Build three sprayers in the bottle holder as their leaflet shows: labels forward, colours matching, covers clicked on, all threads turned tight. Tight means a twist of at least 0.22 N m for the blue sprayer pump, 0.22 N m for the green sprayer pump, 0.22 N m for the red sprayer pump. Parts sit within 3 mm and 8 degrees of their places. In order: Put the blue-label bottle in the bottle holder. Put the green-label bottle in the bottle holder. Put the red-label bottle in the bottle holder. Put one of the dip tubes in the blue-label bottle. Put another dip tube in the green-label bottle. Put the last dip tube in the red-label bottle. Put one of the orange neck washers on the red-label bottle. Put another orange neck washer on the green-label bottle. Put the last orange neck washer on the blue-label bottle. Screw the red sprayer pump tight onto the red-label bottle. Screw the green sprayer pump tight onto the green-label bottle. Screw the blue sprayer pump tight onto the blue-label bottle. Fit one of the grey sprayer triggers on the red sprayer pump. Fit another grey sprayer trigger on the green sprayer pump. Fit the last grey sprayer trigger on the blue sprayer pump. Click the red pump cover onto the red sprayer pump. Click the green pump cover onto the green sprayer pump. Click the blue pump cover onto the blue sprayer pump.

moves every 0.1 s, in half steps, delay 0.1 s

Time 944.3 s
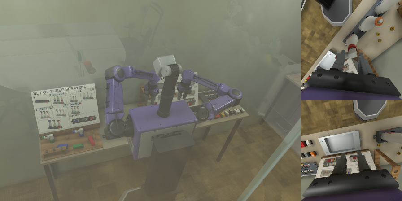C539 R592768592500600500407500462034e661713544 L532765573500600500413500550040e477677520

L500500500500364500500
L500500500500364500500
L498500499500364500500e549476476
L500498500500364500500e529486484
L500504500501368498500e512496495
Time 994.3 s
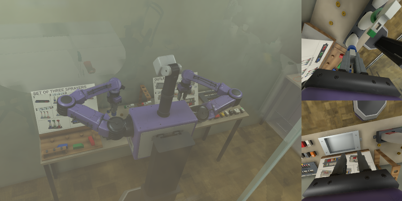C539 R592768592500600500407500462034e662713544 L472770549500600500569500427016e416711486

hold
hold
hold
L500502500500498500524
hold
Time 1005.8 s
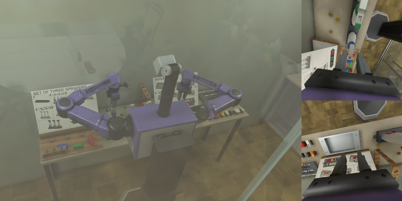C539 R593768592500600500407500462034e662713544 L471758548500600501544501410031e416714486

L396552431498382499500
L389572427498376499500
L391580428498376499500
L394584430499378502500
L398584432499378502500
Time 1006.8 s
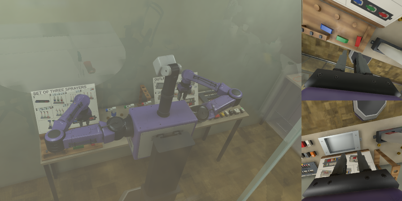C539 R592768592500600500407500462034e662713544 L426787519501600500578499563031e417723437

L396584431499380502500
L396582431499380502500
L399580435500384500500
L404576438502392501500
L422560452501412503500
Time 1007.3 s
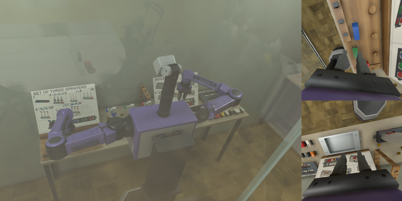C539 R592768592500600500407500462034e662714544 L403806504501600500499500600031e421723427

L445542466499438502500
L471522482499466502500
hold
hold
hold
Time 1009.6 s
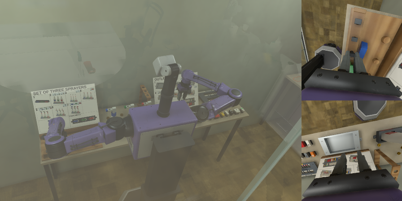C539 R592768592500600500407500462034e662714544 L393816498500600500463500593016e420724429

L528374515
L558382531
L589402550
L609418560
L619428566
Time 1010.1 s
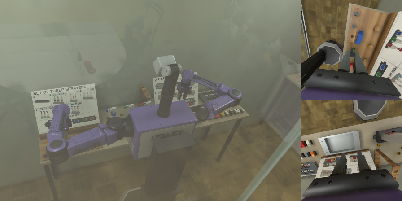C539 R592768592500600500407500462034e662714544 L404791504499600500463500593016e424723423

L623432567
L623434567
L623434567
L623432567
L624432568
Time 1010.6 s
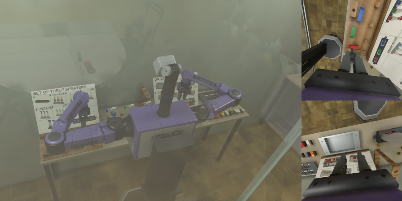C539 R592768592500600500407500462034e662714544 L430776518499600500463500593016e418721433

L624432568
L624432568
L623432567
L623432567e500470645
L624438568
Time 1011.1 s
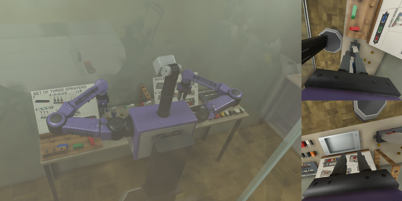C539 R592768592500600500407500462034e662714544 L457761533499600499463500593016e412717460

L626444569
L630456571
L633466573e561456641
L636482572e574468637
L638490573e587478630
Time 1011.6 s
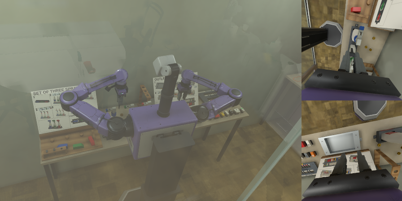C539 R592768592500600500407500462034e662713544 L484751548499600499463501593016e419708492

L637498575e595482619
L637498575e606484608
L632500572e610488595
L624500568e608492578
L600500555e592498558
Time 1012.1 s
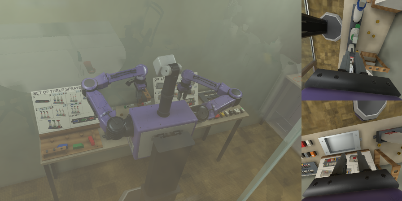C539 R592768592500600500407500462034e662713544 L514750564499600499463501593016e441703518

L571500540e568502538
L538500522
hold
hold
L500500500
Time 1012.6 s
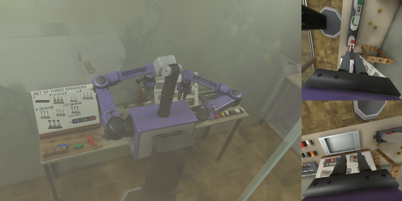C539 R593768592500600500407500462034e662714544 L526750571500600500463500593016e455702527

hold
L502502501
L500510500
L498520499502500501500
L497526496
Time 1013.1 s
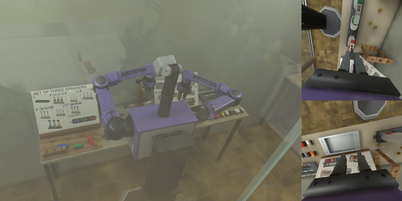C539 R593768592500600500407500462034e662714544 L526751571500600500463500593016e455703527

L498524499
L498520499
L500516500
hold
L500504500
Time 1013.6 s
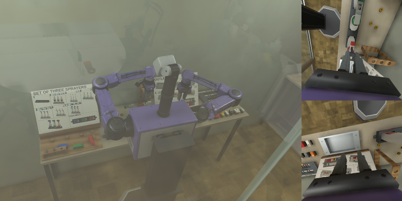C539 R592768592500600500407500462034e662714544 L526755571499600500463499593016e454705527

hold
hold
L500516500
L500534500e497528505
L500548500
L500548500
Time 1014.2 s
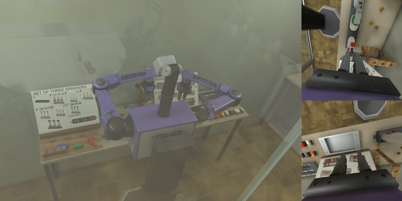C539 R593768592500600500407500462034e662714544 L526759571499600500463499593016e454707527

L500540500
L499530497
L499516497
hold
L500504500
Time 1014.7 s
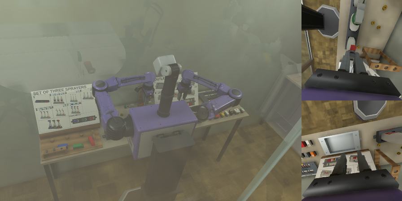C539 R592768592500600500407500462034e662713544 L526766570500600500463499593016e453712528

hold
hold
L500500500
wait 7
L500500500500500500516
hold
hold
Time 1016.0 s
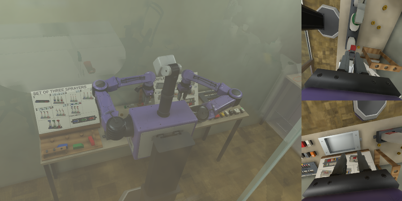C539 R592768592500600500407500462034e662714544 L526766570500600500463499593032e453711528

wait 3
L498480499
L491464495
L457460479e458476473
L419474457e423490452
L385490439e394504430
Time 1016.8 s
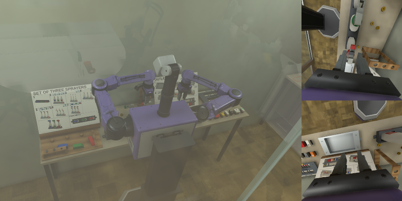C539 R593768592500600500407500462034e662714544 L524761570499600501463499593032e452708527

L369502431e388510413
L364508428e387514397
L365510426e397516387
L367508427497500501500e406520375
L368508425e417524366
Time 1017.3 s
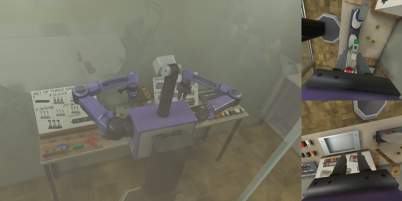C539 R592768592500600500407500462034e662714544 L497761556500600501463499593032e428710507

L365510426
L363512425
L365514426
L367518427
L372534430
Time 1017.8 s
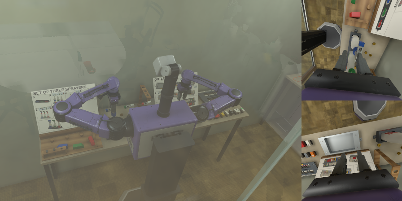C539 R592768592500600500407500462034e662714544 L468763540500600501463499593032e413715476

L376552432
L379568433
L381576434
L383578435
L384578436e528506409
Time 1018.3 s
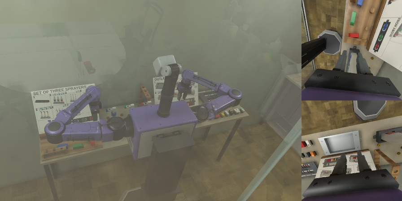C539 R592768592500600500407500462034e662714544 L441774525501600501463500593032e414721445

L384578436e529500425
L383578438e528496438
L383578438
L383578438
L384578436
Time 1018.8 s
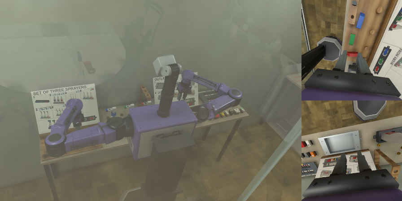C539 R592768592500600500407500462034e662714544 L416791512500600500463500593032e420721429

L384578436
L388576438
L395570442
L415556455
L438540467
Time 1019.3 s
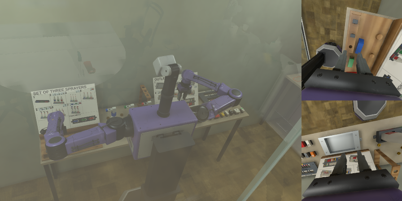C539 R592768592500600500407500462034e662714544 L391808498500600500463500593032e422722427

L466522482
hold
hold
hold
hold
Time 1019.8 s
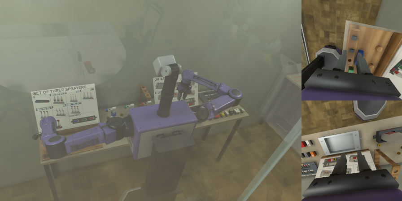C539 R592768592500600500407500462034e662714544 L383813494500600500463500593032e421723428

L499514502
L500530500
L500540500
L500538500
L500524500
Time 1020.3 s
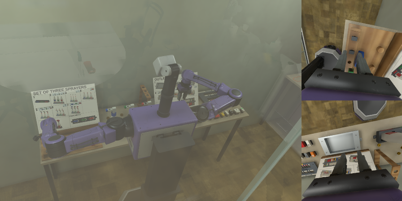C539 R592768592500600500407500462034e662714544 L383817494500600500463500593032e420723429

hold
hold
hold
L500500500500500500468
hold
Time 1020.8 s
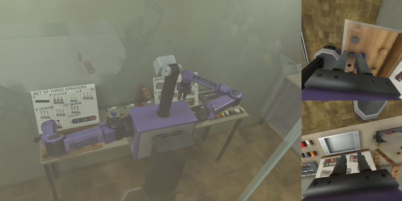C539 R592768592500600500407500462034e662714544 L383820494500600500463500593032e419723431

hold
hold
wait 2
L500480500
L500456500
L500418500
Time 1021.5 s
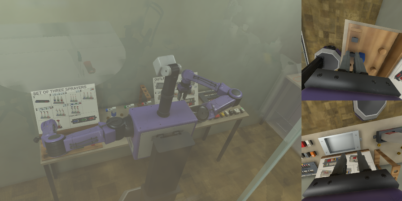C539 R592768592500600500407500462034e662714544 L383819494500600500463500593016e419723431

L505392503
L528382515
L556388532
L583404549
L600418560
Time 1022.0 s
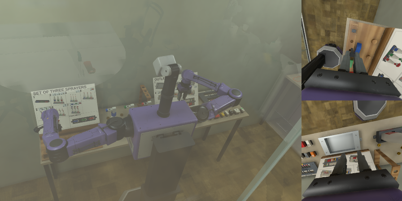C539 R592768592500600500407500462034e662714544 L389796497499600501463499593016e424722423

L611428564
L616432564
L616432564
L615432565
L616430566
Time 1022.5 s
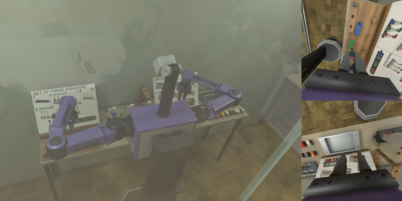C539 R592768592500600500407500462034e662714544 L412780511499600500463499593016e422721426

L616430566
L616430566
L615432565
L615432565
L615432565
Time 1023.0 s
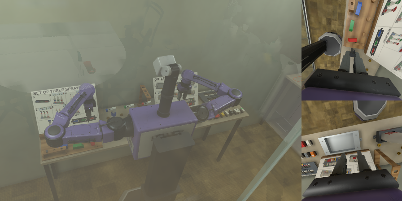C539 R592768592500600500407500462034e662714544 L437765525499600500463500593016e415720443

L615432565
L616436566e498476637
L620450568
L624468570
L625484571
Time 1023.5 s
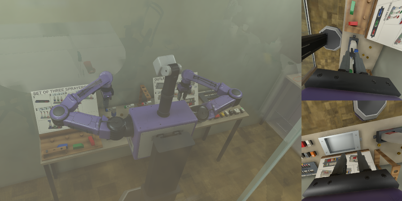C539 R592768592500600500407500462034e662713544 L463752540499600500463500593016e413715472

L627494572e550474635
L624498570e562484630
L617500565e567490617
L593500551e558492587
L566500537e545494560
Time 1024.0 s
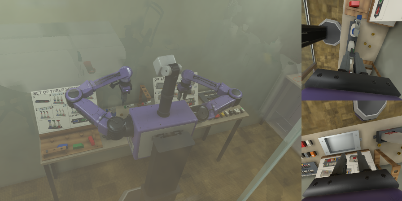C539 R592768592500600500407500462034e662713544 L490750555499600499463501593016e424709501

L534500521
hold
hold
hold
L500500500500498500500
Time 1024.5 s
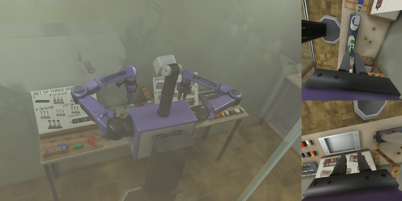C539 R592768592500600500407500462034e662713544 L496750558500600500463500593016e429709509

L500500500
hold
L498502499
L498510499
L498518499
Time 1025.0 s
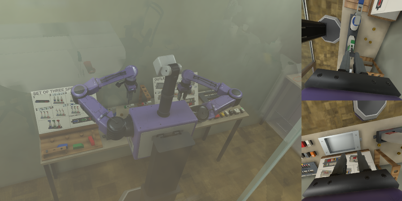C539 R592768592500600500407500462034e662713544 L496750558500600500462500593016e429709509

L498524499
L500524500
L500522500
L500516500
hold
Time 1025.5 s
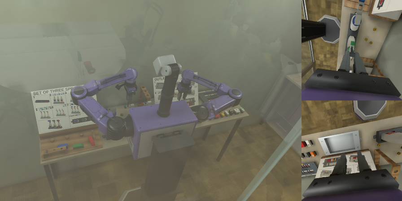C539 R592768592500600500407500462034e662713544 L496755558500600500462500593016e429711509

hold
L501502498
hold
hold
L500516500
L500532500e497524501
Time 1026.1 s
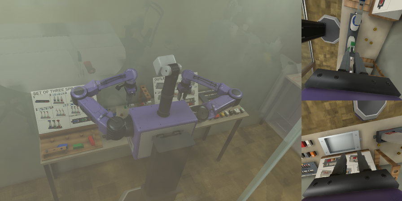C539 R592768592500600500407500462034e662713544 L496756558500600500462500593016e429712509

L498546499e496536500
L498548499
L498540499
L500530500
L500516500
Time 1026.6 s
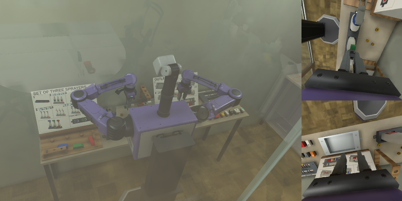C539 R592768592500600500407500462034e662714544 L496765558500600500462500593016e428718509

hold
hold
hold
L500500500500500500516
hold
hold
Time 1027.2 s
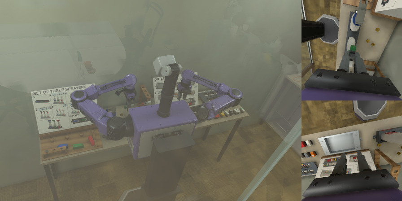C539 R592768592500600500407500462034e662714544 L496767558500600500462500593032e428719509

hold
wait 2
L498478499
L491458495
L458456477e470480459
L419474452e448498423
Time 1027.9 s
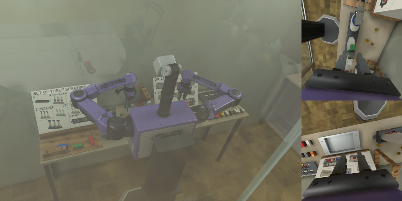C539 R592768592500600500407500462034e662714544 L495762558500600500462500593032e428717509

L384494434e429516383
L368506425
L362514422
L364520423
L368530425
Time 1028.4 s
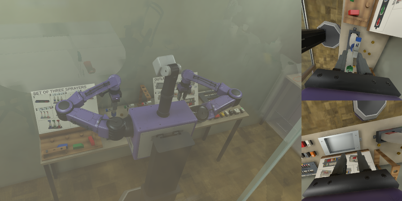C539 R592768592500600500407500462034e662714544 L469762544500600501462499593032e415718485

L369540426
L371552427
L373562428
L375568429
L378572431
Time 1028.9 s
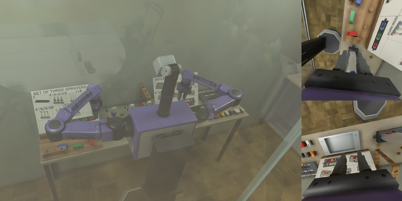C539 R592768592500600500407500462034e662714544 L441772528500600500462500593032e413721452

L380572432e533492409
L379572433e531490424
L379572433e527486440
L377572433
L378572431
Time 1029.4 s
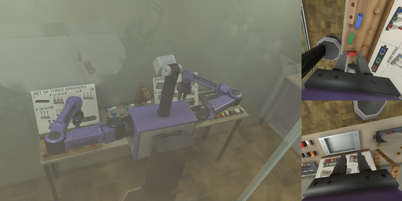C539 R592768592500600500407500462034e662713544 L415788513500600500462500593032e419719432

L379572433
L380572432
L381572434
L383570435
L390566439
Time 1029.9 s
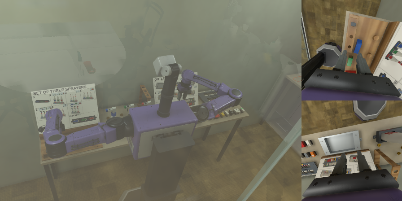C539 R592768592500600500407500462034e662714544 L389804499500600500462500593032e421719427

L411552450
L436538466
L466520484
hold
hold
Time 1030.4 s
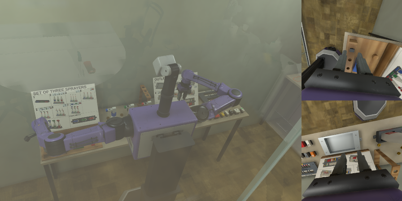C539 R592768592500600500407500462034e662714544 L373813490500600500462500593032e419721430

hold
L500500500
L500502500
L500516500
L500528500
L500538500
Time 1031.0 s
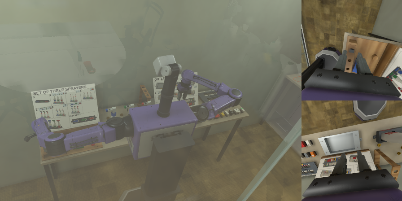C539 R592768592500600500407500462034e662713544 L373814490500600500462500593032e419721431

L500536500
L500526500
hold
hold
hold
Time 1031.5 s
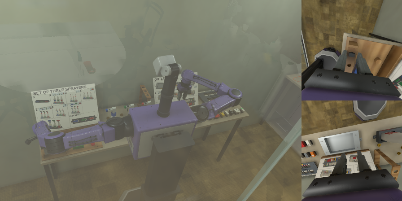C539 R592768592500600500407500462034e662713544 L373820490500600500462500593032e418722434

L500498500500500500468
hold
hold
hold
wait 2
L500480500
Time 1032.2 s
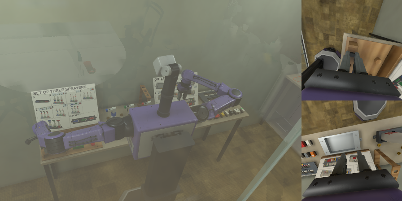C539 R592768592500600500407500462034e662713544 L373820490500600500462500593016e418722434

L500454500
L500416500
L508388502
L530378516
L557386533
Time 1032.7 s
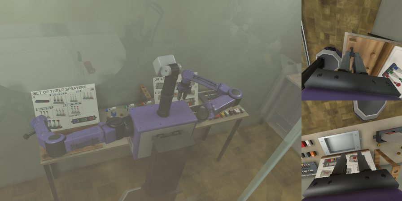C539 R592768592500600500407500462034e662713544 L373805490499600500462499593016e421721428

L585406552
L604422564e505486496
L615432573
L620436573
L620436573
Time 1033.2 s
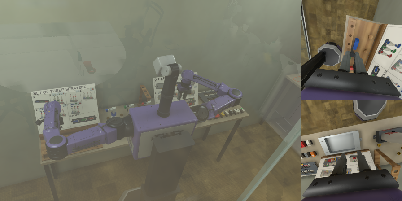C539 R592768592500600500407500462034e662713544 L393786502499600500462500593016e423718424

L620436573
L620438573
L620438573
L620436573
L620436573
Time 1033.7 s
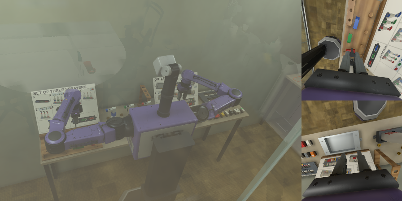C539 R592768592500600500407500462034e662713544 L418772518499600500462500593016e419718432

L620436573
L618436572
L618436572
L616438571e490496635
L616446571e501494639
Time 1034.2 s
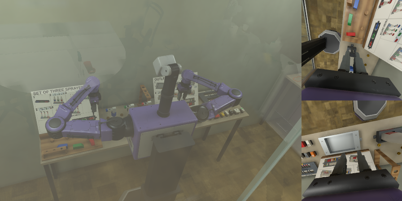C539 R592768592500600500407500462034e662713544 L444758533499600500462500593016e412720455

L610456565
L592470553
L565482539
L534492521
L514496508
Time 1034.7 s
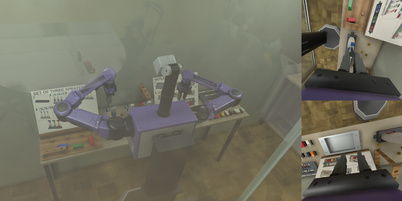C539 R593768592500600500407500462034e662714544 L465750546499600499462500593016e414717481

hold
hold
hold
L500512500
L500520500
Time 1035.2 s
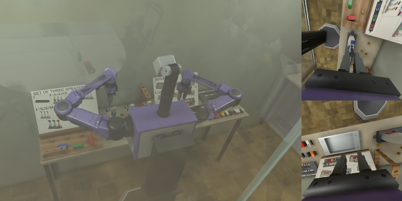C539 R592768592500600500407500462034e662714544 L465750546500600500462500593016e415716483

L500526500
L500524500
L500522500502500501500
L501518498
hold
